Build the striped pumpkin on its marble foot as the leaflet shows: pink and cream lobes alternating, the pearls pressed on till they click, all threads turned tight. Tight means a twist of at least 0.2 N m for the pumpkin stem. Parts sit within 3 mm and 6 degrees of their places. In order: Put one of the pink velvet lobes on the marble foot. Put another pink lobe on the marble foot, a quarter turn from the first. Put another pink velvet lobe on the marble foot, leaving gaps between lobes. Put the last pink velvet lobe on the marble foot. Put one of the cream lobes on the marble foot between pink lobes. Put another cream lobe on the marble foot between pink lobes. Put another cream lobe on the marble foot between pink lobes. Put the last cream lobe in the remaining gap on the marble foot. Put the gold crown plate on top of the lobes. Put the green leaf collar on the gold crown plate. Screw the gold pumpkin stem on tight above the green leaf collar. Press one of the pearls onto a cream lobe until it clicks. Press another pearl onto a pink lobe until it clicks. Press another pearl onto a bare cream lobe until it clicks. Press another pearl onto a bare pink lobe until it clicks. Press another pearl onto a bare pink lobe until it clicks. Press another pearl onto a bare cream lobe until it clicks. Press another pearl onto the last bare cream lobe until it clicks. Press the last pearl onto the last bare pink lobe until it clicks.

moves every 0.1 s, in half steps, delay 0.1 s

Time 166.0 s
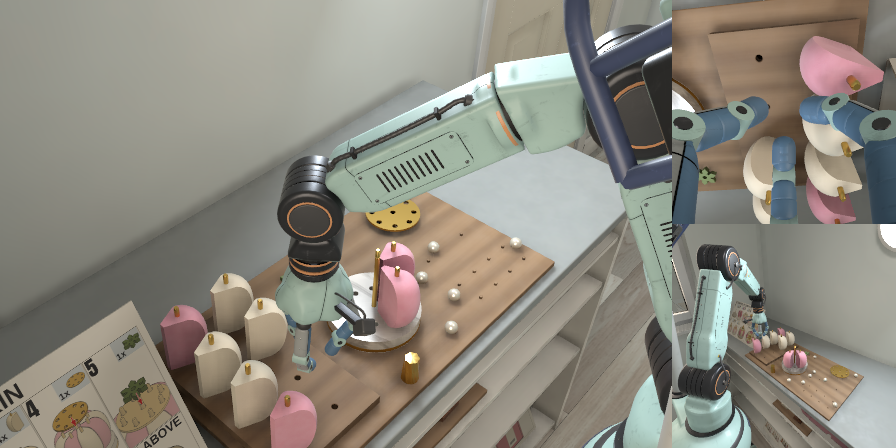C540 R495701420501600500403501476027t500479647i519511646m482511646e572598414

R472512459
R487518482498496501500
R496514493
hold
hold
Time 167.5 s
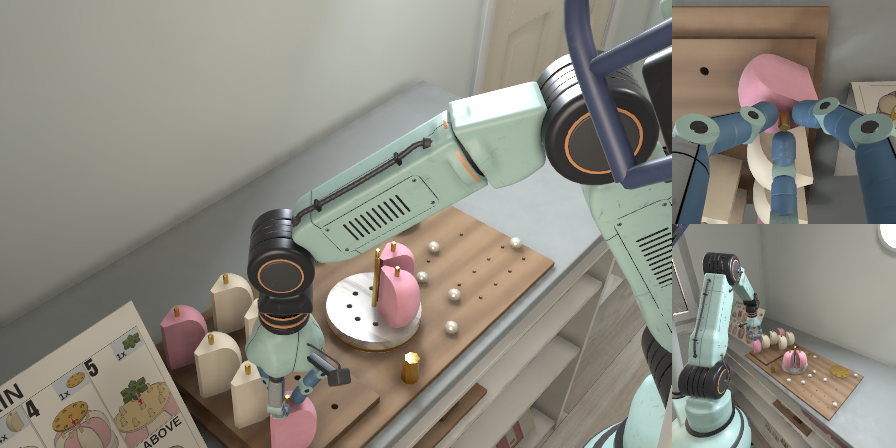C540 R488711410500600499405500469013t500487647i513507647m486508646e562603412

Rt500505500i496497500m504498500
Rt500505500i496497500m504498500
Rt500500499i500499500m504498500
Rt500499499i500500499m502499500
Rt500506497i492495496m506497497
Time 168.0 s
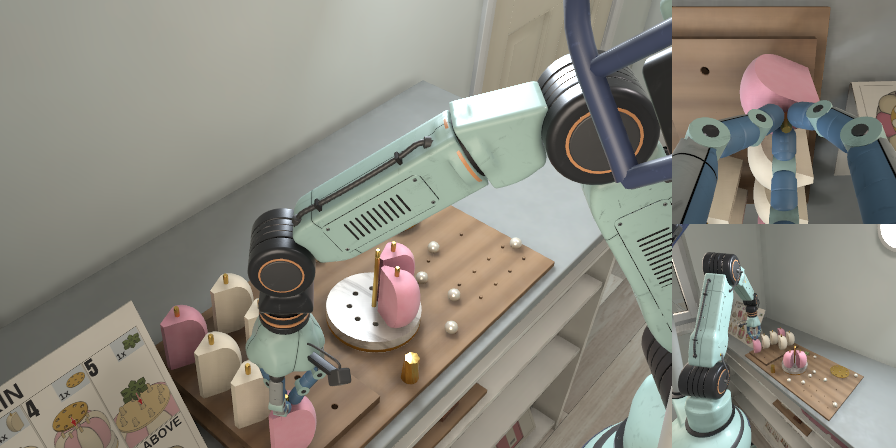C540 R488711410500600499405500469006t500490647i510506647m491506647e563603412

R500498500t500513494i486492492m510494493
R500494500t500512495
R500490500
R500486500m510494494
R500484500
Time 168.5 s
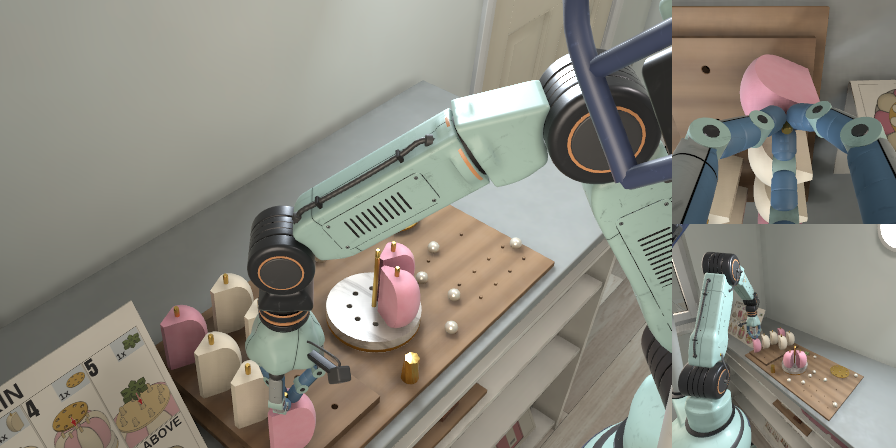C540 R488709410500600499405500469003t500493646i509506647m491505646e563602412

R500480500
R500472500
R498460499
R501440498502498499500
R501424502502492499500
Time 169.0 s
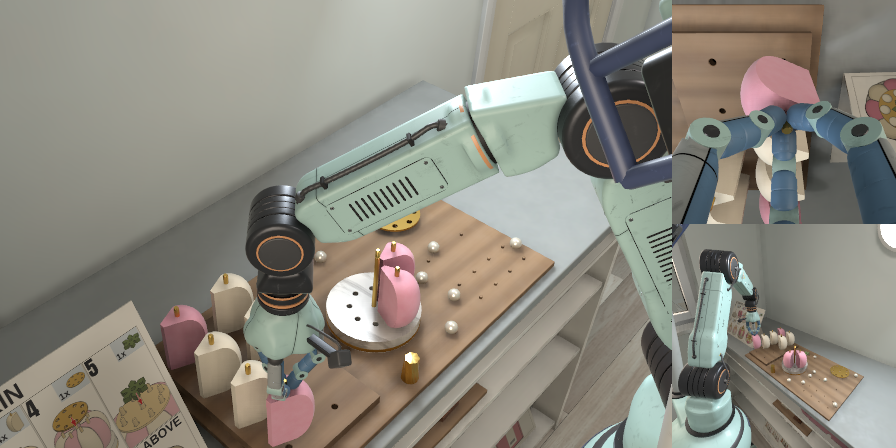C540 R488701410500600500405500469003t500493646i509506647m491505646e566601412

R507418527500478500500i487491492m511493493
R513420556498462499500i486491491m512493492
R523442586500450500500t500511494m513492492
R532470607500442500500t500512494i484490490m514492491
R533486618500434500500t500513493i483489489m515491490
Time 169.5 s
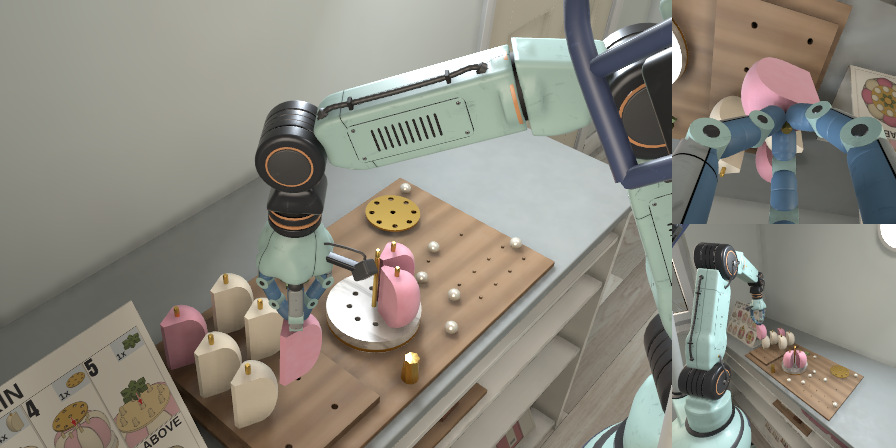C540 R492682424500600500419500441003t500493647i509505647m491505646e575597414

R532494620502430501500
R532496620502428501500
R534494622502426499500
R534494622502426499500
R534498620502430501500
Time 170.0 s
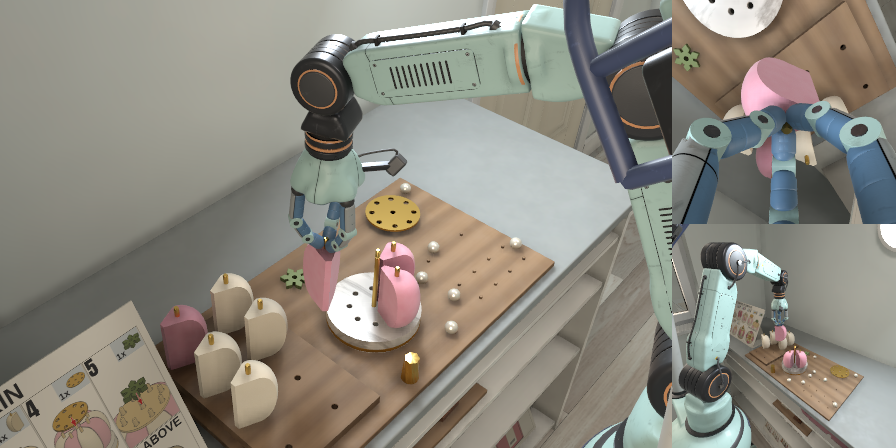C540 R501680456500600499473500404002t500493647i509505647m491505646e578597422

R535508618502436501500
R535522610502442501500
R529554575502454501500
R522584538502466499500
R516588511502482499500
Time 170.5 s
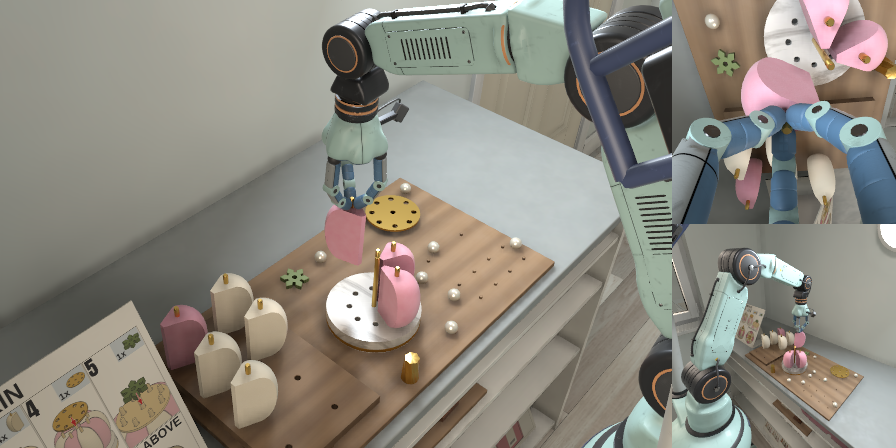C540 R509688483500600499525499403002t500493647i509505647m491505646e576600432

R509574498
R505554495
R503536497
R501518498
hold
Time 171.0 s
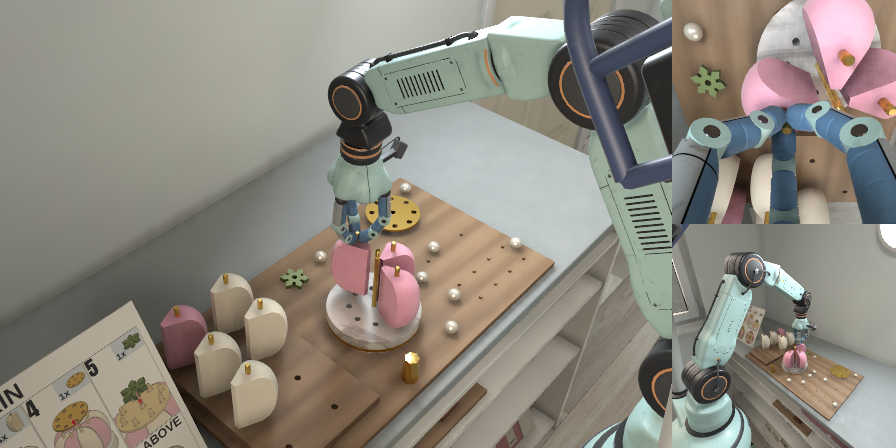C540 R511704483500600500530500405002t500493647i509505647m491505646e573603435

hold
R500500500
R502502501502498499500
R502504499504496499500
R502506499505494497500
R502506499505494497500m516492490
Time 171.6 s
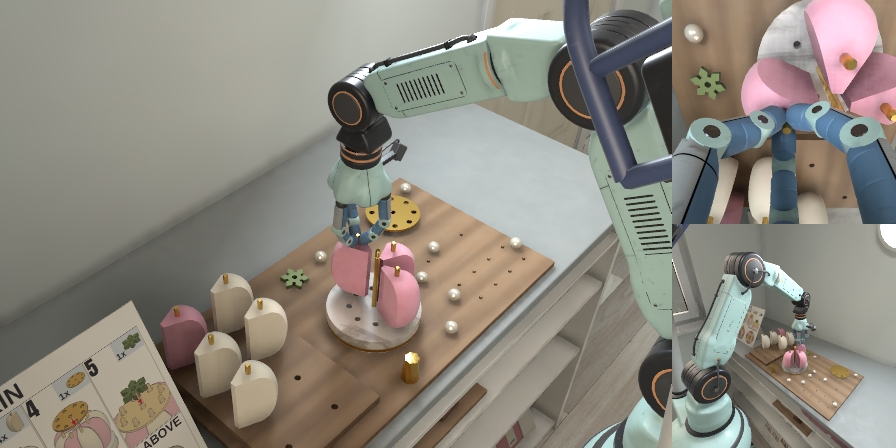C540 R512705483501600502532502405002t500493647i509505647m491505646e573603434

R500506500502496499500
R500504500
R500504500
R500506500
R500508500
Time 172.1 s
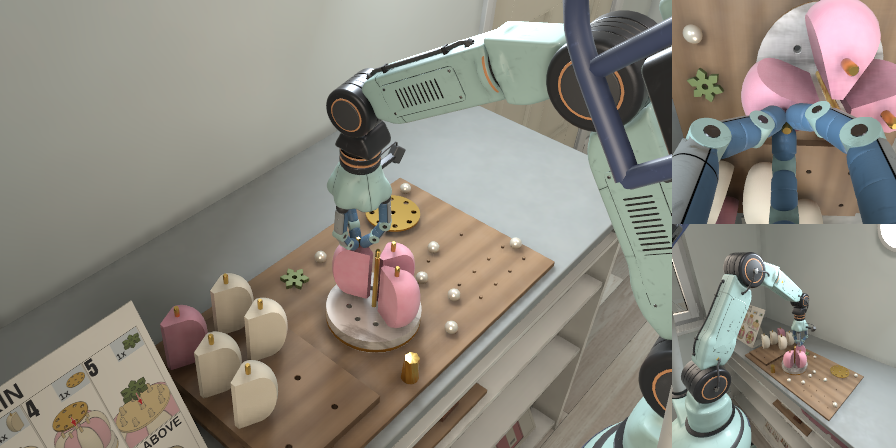C540 R512706483502600504534503406002t500493647i509505647m491505646e573603434

R500510500
R500510500
R500510500
hold
hold
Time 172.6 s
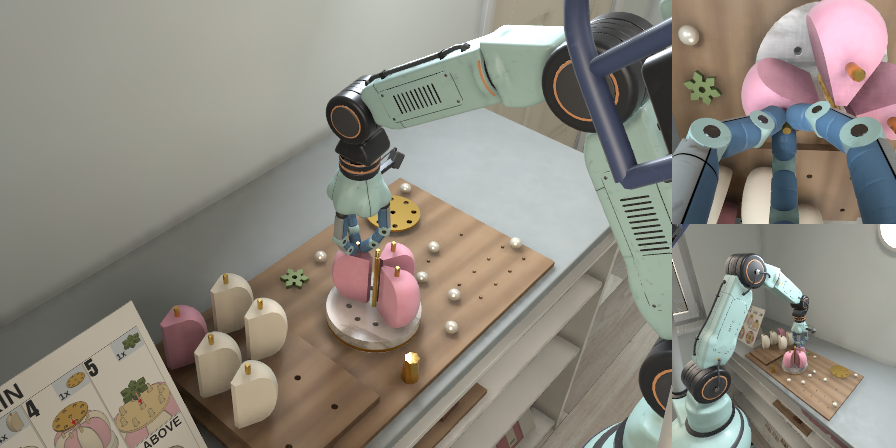C540 R512708483502600504534503406002t500493646i509505647m491505646e572604435

R500500500
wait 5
Rt500507496i491494494m509496495
R500498500t500501500i499499500m501500500
Rt500498500i502501500m498501500
R500494500t500496500i503502500m497502500
R500478500t500489499i507504499m492504499
R495466496t500487499i510506499m490506500
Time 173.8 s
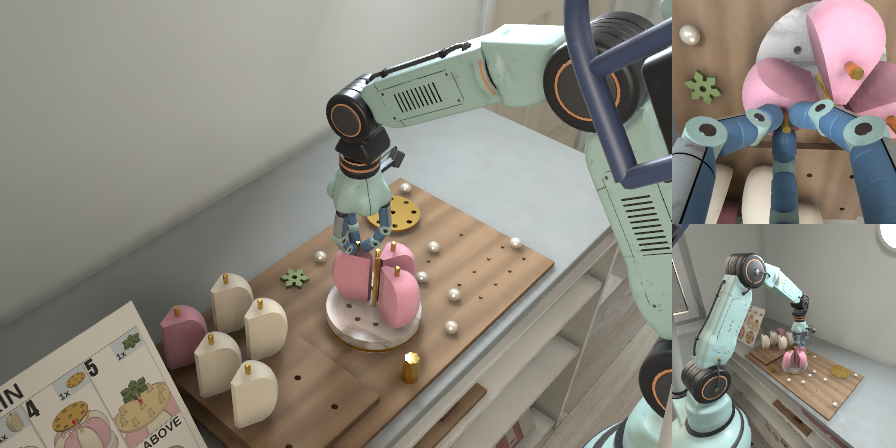C540 R512706483502600504534503406011t500488647i512507647m488507646e573603434

R470472483500496500500t500490500i507504500m493504501
R439482466498490499500t500496500i503502500m497502501
R412494452498484499500
R395498445498478499500
R389500439498474501500
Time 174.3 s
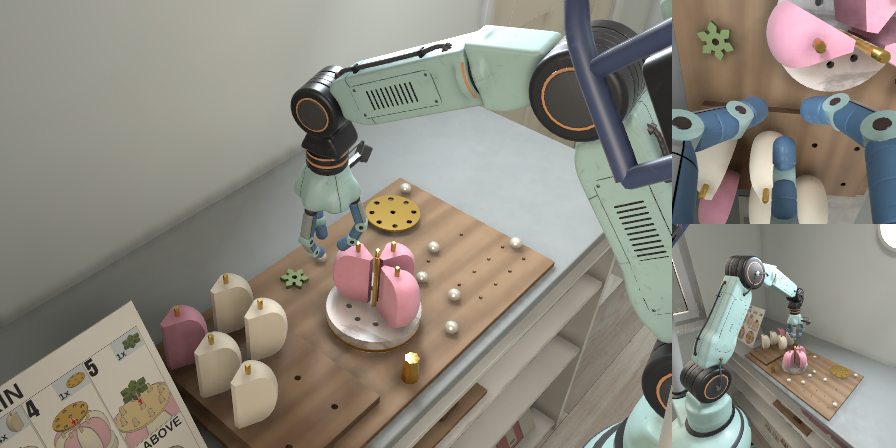C540 R497702474502600503543502410027t500479646i519511646m482511647e568605433

R389500439498472501500
R387500438498470501500
R387500438496470501500
R390500441495474503500
R395500445497478503500
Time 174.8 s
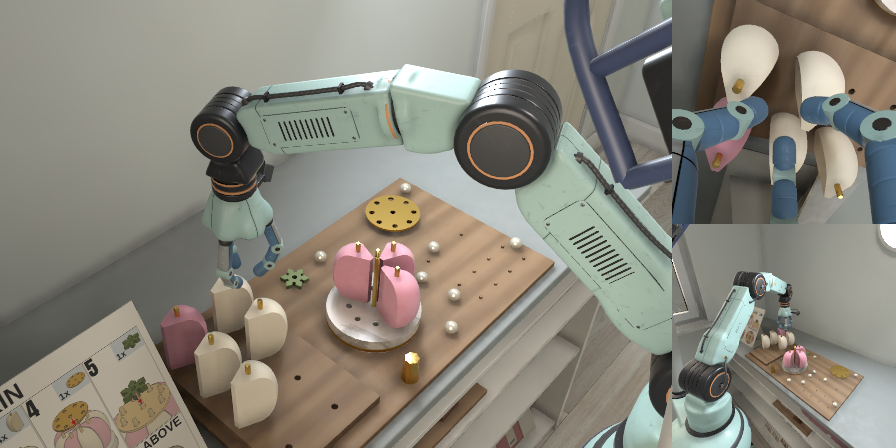C540 R467701458502600501565500424027t500479646i519511646m482511647e548619430

R407502453499482502500
R424506461499486502500
R448514479
R473520494499498502500
R487514501
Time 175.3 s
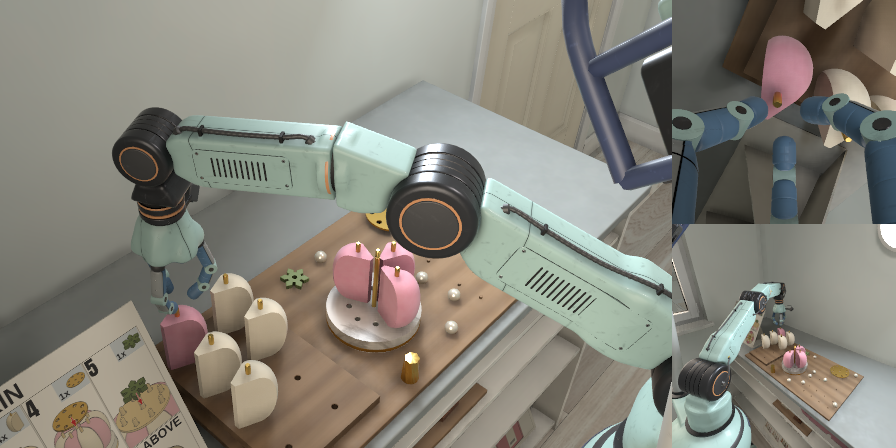C540 R447703447501600500574500433027t500479646i519511646m482511647e531641426

hold
R499500502
hold
hold
hold
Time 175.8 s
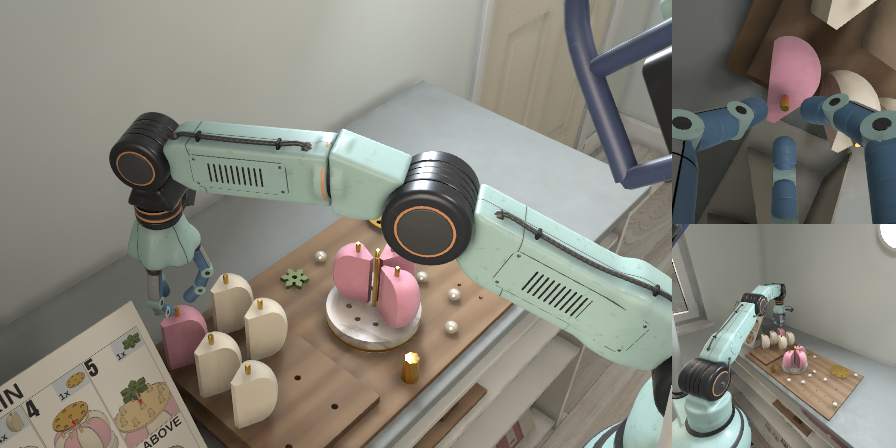C540 R446705448500600500574500433027t500479646i519511646m482511647e530644427

R502516501t500504500i496498500m504497500
R501532502
R501530502t500504500i496498500m504497500
R500520500t500504500i496497500m505497500
R500510500t500504500i496497500m505498500
